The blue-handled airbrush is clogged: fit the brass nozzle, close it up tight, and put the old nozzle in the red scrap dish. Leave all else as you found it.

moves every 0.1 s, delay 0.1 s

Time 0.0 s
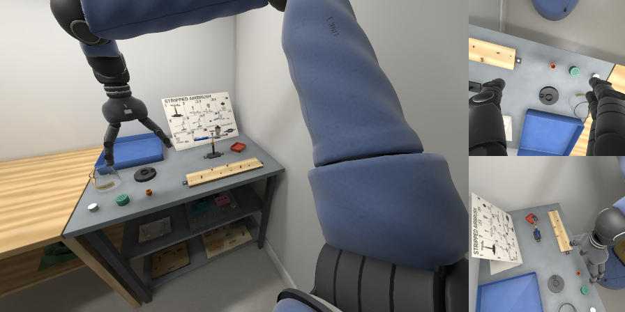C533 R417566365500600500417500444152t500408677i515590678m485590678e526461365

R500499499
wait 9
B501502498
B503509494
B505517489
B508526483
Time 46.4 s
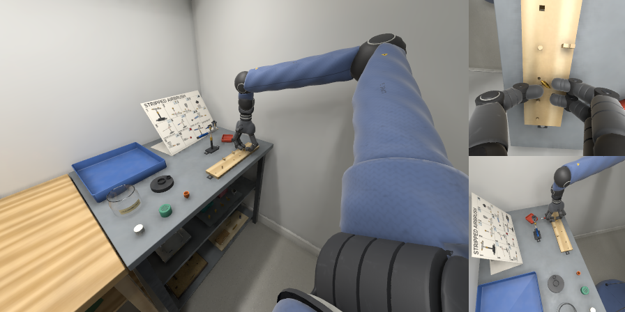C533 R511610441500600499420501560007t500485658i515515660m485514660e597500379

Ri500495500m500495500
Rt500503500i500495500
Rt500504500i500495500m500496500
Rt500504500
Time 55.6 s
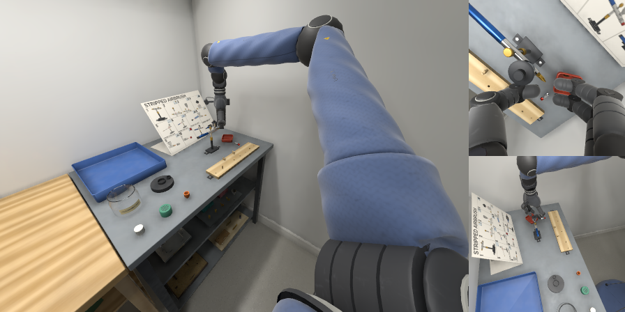C533 R479583462500600500490500600021t500477659i515521661m485521660e557489385

hold
hold
hold
R504499504501490500500
R509499509500479500500
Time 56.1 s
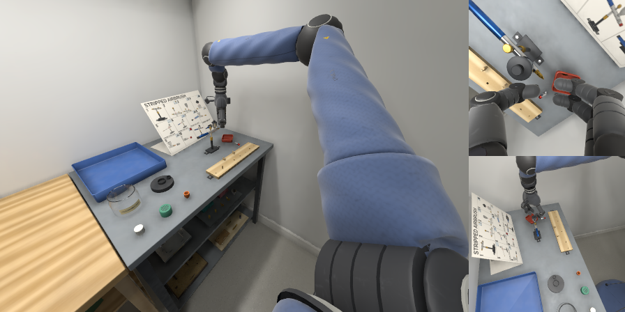C533 R479582462500600500488500599022t500477659i515521661m485521660e556489385

R513499513500469500500e494498500
R515500512500463500500e496496498
R517502508501458500500e501496498
R518505503501457500500e506498498
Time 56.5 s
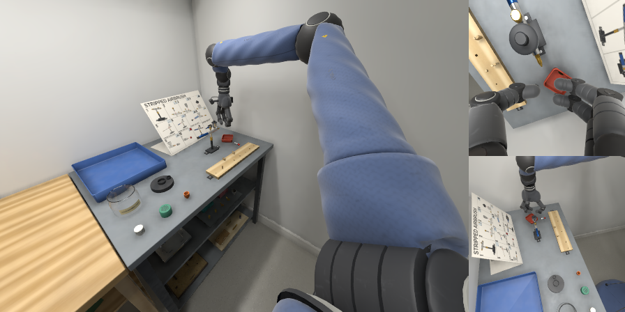C533 R485583468500600500444500583022t500477659i515521661m485521660e556487384

R519507499500457500500e509497497
R519508495500457500500e511497497
R518510494500457500500e512498497
R517511493500457500500e514502499
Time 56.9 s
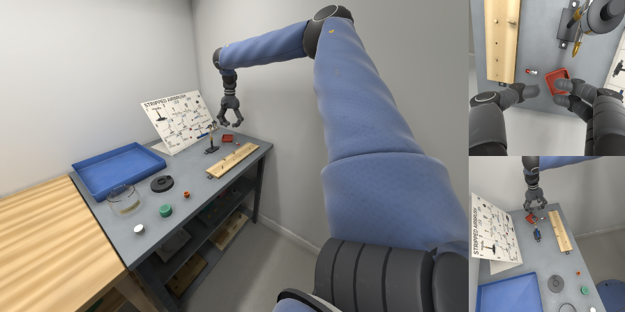C533 R492587468500600500406500534022t500477659i515521661m485521660e562484381

R515512493500458500500e514507502
R513515494500459500500e514511503
R510519493500459500500e513514505
R508522493500460500500e514520508
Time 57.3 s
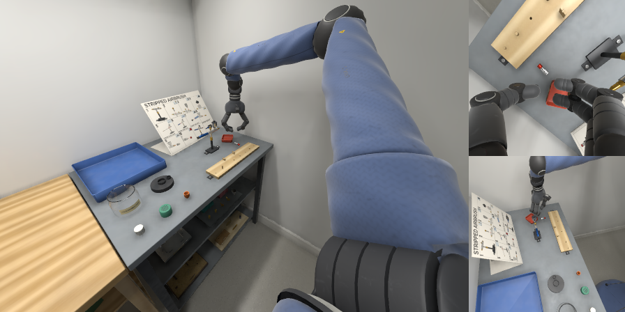C533 R499593466500600500403500475022t500477659i515521661m485521660e569487382

R503526493501463500500e514527512
R500529493500466500500e510528512
R498525494500473500500e504520509
R498519495500480500500e502517508
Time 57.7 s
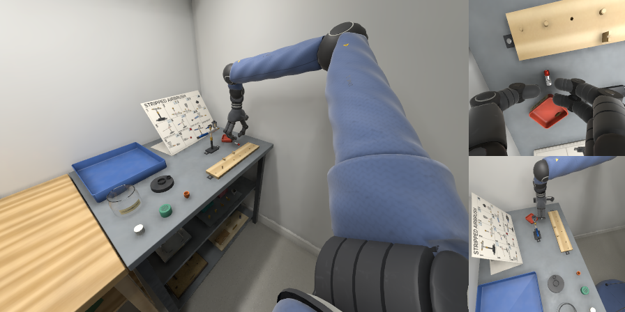C533 R500605463500600500429500430022t500477659i515521661m485521660e574496385

R498509496501489500500e501512506
hold
hold
hold
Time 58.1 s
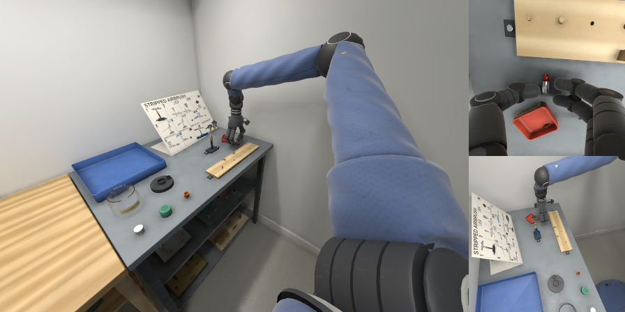C533 R499609463500600500439501421022t500477659i515521661m485521660e575498386

hold
R501500499500500500500
R502502498500499500500
R503504498500498500500
R503504498500497500500
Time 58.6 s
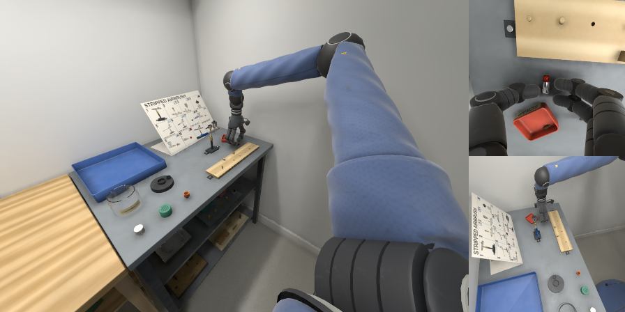C533 R500610463500600500440500420022t500477659i515521661m485521660e575499386

R502503498
R501503498500498500500e503512504
R501502498e504515505
R501502498e503514505
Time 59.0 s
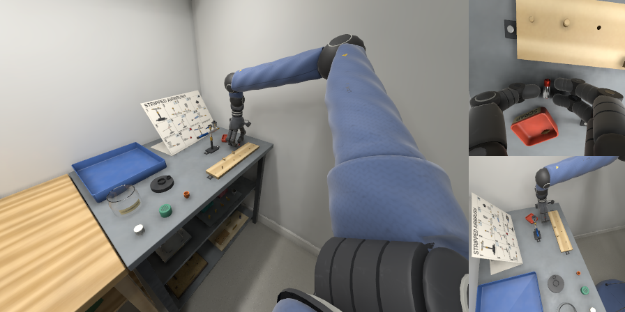C533 R501612462500600500443500418022t500477659i515521661m485521660e577502387

R500500499
R499500499
R499501498
R500501498
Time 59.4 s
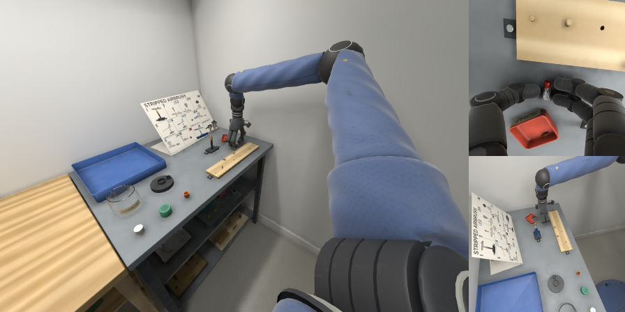C533 R501613462500600500443500418021t500477659i515521660m485521660e577503387

R500498499i500501500
hold
hold
hold
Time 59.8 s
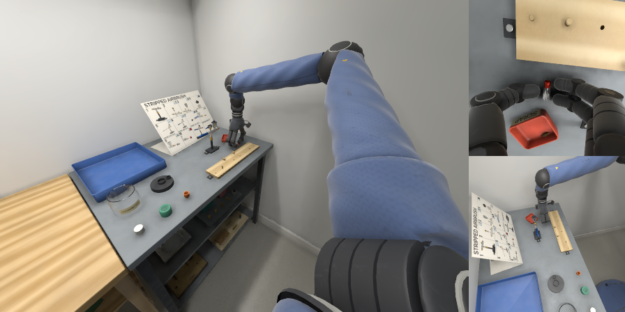C533 R501613462500600500443500418022t500477659i515521660m485521660e577503387

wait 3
Rt500505500i500496500m500496500
Ri500495500m500495500
Rt500505500i500495500m500495500
Rt500503500i500495500m500495500
Rt500503500i500495500m500495500
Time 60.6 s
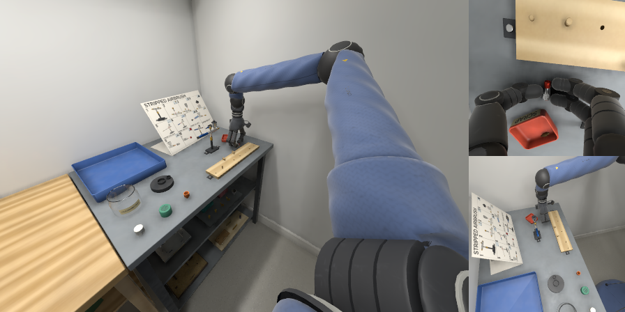C533 R501613462500600500443500418011t500482659i515516660m485516660e577503387

Rt500503500i500495500m500495500
Rt500499500i500499500m500499500
Rt500502498i500498498m500498498
Rt500505496i500496497m500496497
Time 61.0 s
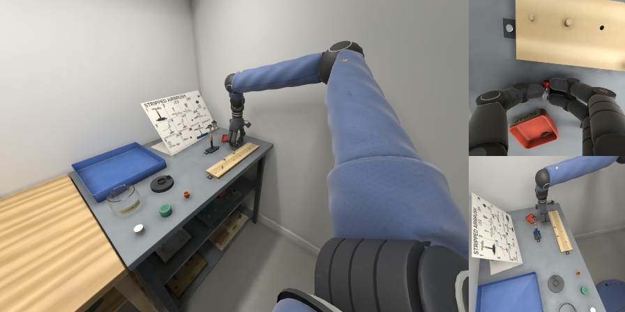C533 R501613462500600500443500418008t500483659i515513660m485514660e577503387

Rt500508495i500495496m500494496
Ri500495497
Rt500507497i500495498m500493497
hold
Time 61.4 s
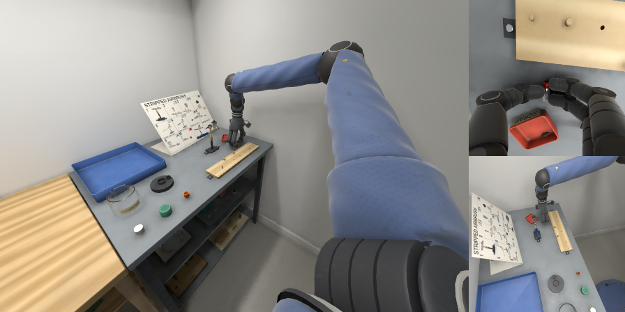C533 R501613462500600500443500418005t500485657i515512658m485513659e577503387

hold
Ri500495498
R500497498
R500489498
R499480499500497500500
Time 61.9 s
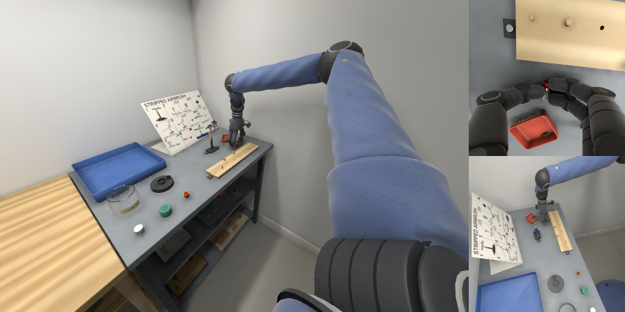C533 R501612462500600500443500418005t500485658i515512659m485513660e578503387

R494471501500486500500
R489468503500474500500
R484470505500464500500e475480497
R482474507500457500500e471480497
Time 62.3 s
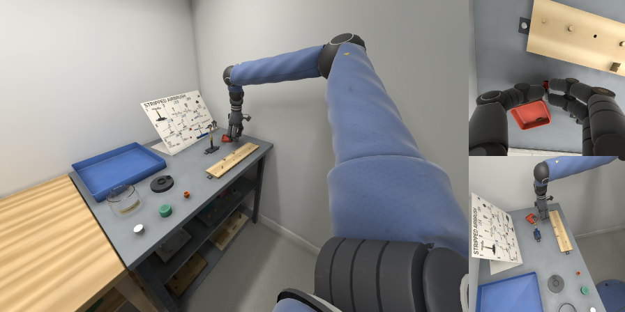C533 R498602463500600500465500406004t500485658i515512659m485513660e572496385

R480475507501453500500e469480497
R481477506501453500500e469482496
R481477505501454500500t500507497i500495499m500492497e469483496
R481479503500458500500
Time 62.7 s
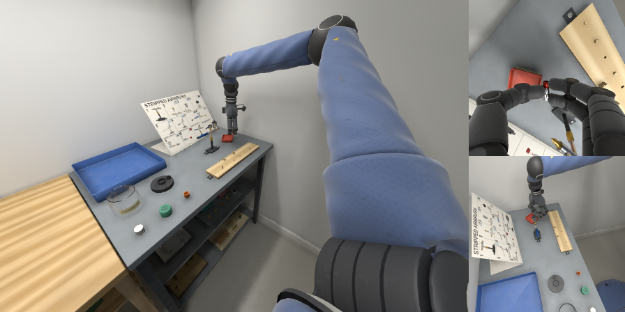C533 R490592466500600500530500405004t500485658i515512659m485513660e560486383

R481483499500465500500e479496501
R481488494501472500500e486501502
R483492491501478500500e489500501
R485493490500484500500
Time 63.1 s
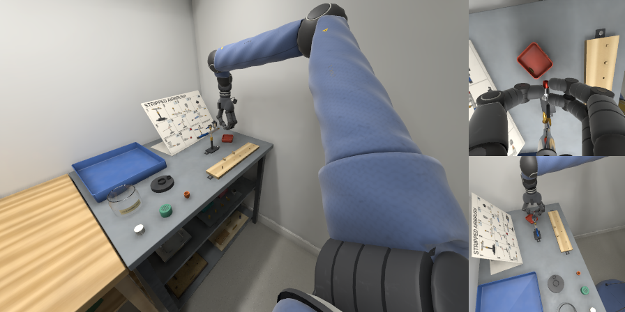C533 R483587466500600500571500430004t500485658i515511660m485512660e554483382

R490495493500491500500
hold
hold
R501498499500500501500
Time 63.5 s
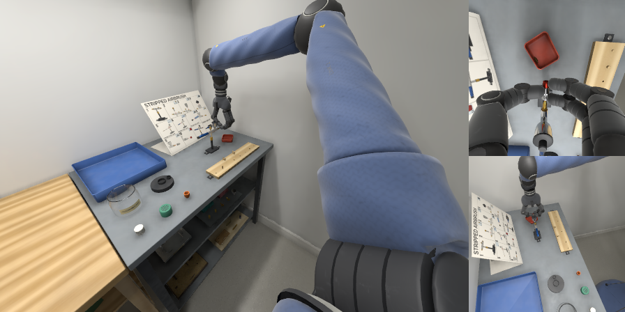C533 R479586464500600500579500438004t500485658i515511660m485512660e553482381

hold
hold
R498498497
R496498496
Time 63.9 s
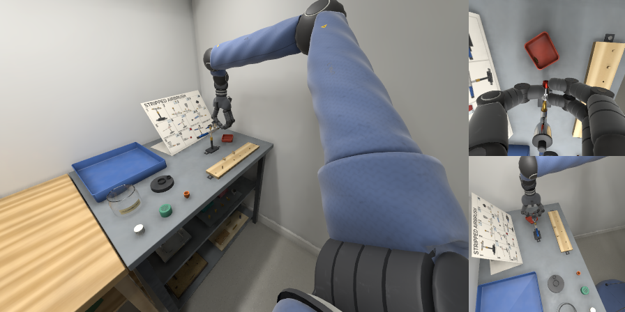C533 R479586464499600500579501439004t500485658i515511660m485512660e553483381

R495498495m500492495
R496498494
R496498494
R497498494
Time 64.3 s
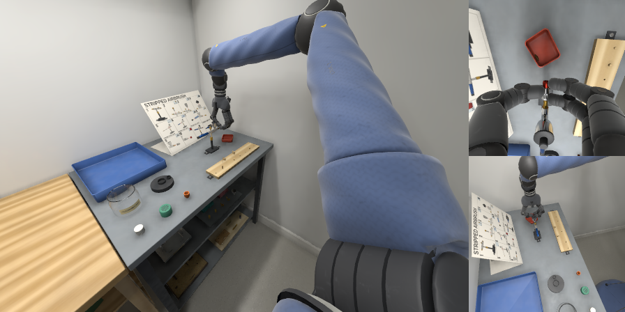C533 R478586463499600500579501439004t500485658i515511660m485512660e553482381

R496498494
R496498494
R497498494
R498498495
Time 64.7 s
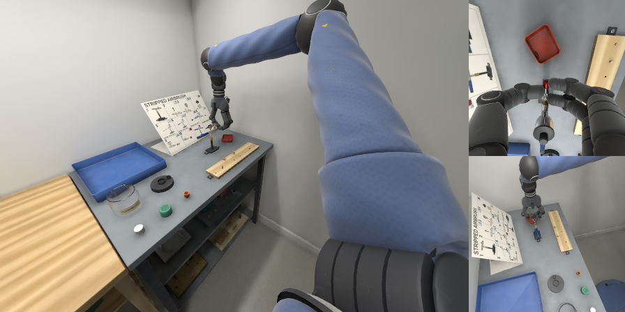C533 R476586461499600500579501439004t500485658i515511660m485512660e554482381

R498498496
R498498497
R498498497
R498499497
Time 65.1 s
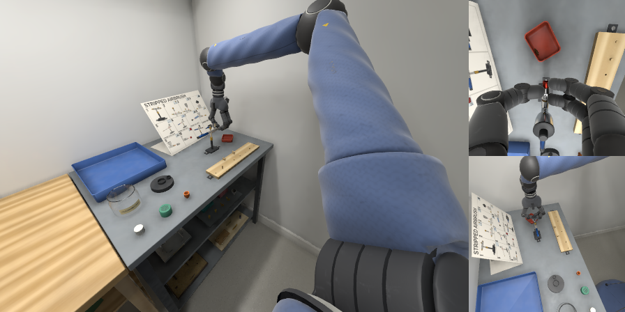C533 R475586460499600500579501438004t500485659i515511659m485512659e554482381

hold
R498499497
R498499496
R497499496
R500499499
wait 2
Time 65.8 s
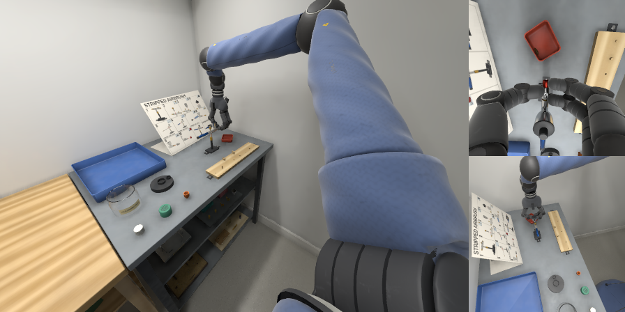C533 R475585460499600500579501439004t500485659i515511659m485512659e553482381

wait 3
Rt500504498i500498499m500496498
Rt500501500i500499500m500499500
Rt500498500i500501500m500501500
Rt500497500i500503500m500503500
Rt500496500i500504500m500504500
Rt500492501i500510500m500508500
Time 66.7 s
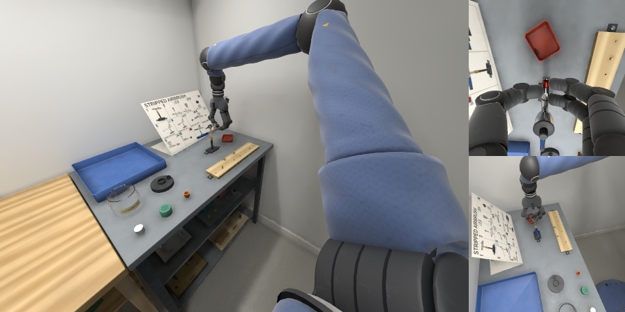C533 R475586460499600500579501439009t500482659i515513660m485514660e554482381

Rt500495499m500507500
Rt500497499i500506500
hold
hold
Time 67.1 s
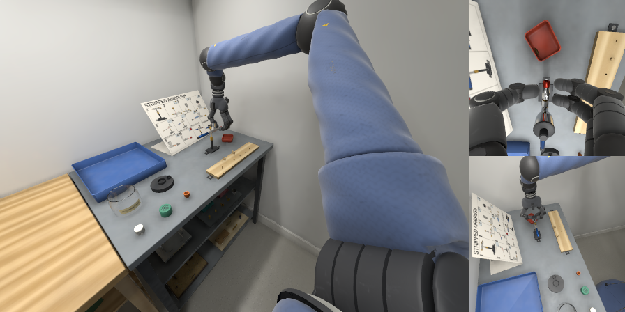C533 R476586460499600500579501439022t500477658i515522660m485521660e554482381

R499500498502500502500
R499503498506500507500
R499503498509500511500e556525505
R501500498511500514500
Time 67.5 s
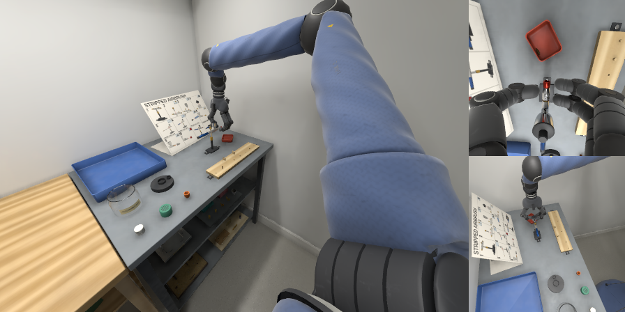C533 R475587460494600505579508439023t500476658i515522660m485521660e566486382

R501500499512500515500
R500498499514499518500
R501499499515499520500
R502499500516500521500
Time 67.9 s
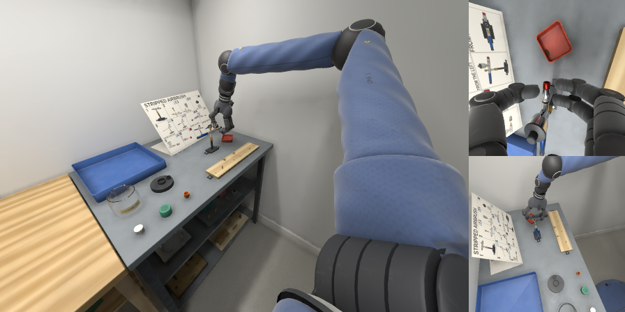C533 R475587460472593523574536443023t500476658i515522660m485521660e593498380

R501500501516500522500
R500501502516500522500
R500502502517500523500
R498501503517500522500e551564485
